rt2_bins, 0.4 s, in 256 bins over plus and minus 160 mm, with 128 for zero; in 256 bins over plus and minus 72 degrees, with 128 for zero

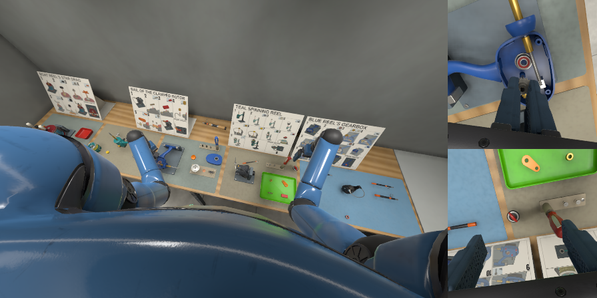R 510 -341 204, 0 0 -100, 0 100 0, 94. L 390 517 105, 0 0 -100, -86 50 0, 12. Base. Camera 94 13 936, 47 10 -88, 21 -98 0

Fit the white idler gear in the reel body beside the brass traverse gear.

0 128 128 128 128 128 128 0 128 128 119 128 128 128 233 128 128 128
